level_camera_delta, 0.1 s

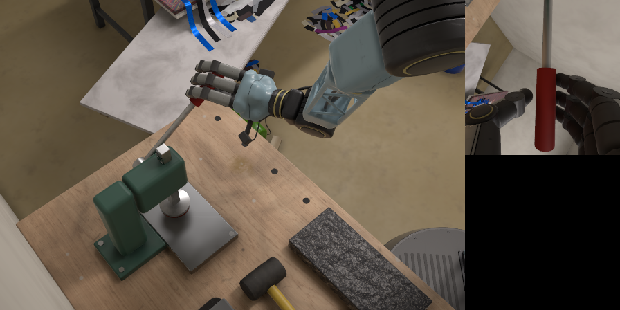R -81 905 809, -86 21 46, -37 -88 -31, 30, tips 0 -28 176, 30 25 178, 0 25 178, -30 25 178. Camera 1216, -2 82 57, 100 2 0

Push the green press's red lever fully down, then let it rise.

R511529508483503506501t500500500i500497499m500500500r500500500
